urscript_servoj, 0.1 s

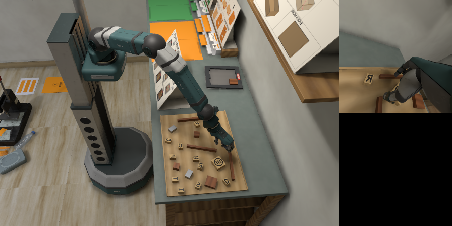R joints 34 67 70 5 7, 658 -384 84, 4 6 -100, 77 -64 0, 35, tips 15 12 125, 15 81 125, 6 44 74. Torso joints 786. Base. Camera 393 -1067 1172, 0 63 -77, 100 0 0
servoj([0.5975, 1.1713, 1.2280, 0.0941, 0.1168])
rq_move(161)
set_thumb([0.015, 0.012, 0.125])
set_index([0.015, 0.081, 0.125])
set_middle([0.006, 0.044, 0.074])
set_torso([0.786])
set_base([0.000, 0.000, 0.0000])

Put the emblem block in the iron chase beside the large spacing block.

servoj([0.5962, 1.1689, 1.2304, 0.0934, 0.1172])
set_middle([0.006, 0.044, 0.073])
set_base([0.000, 0.000, -0.0741])
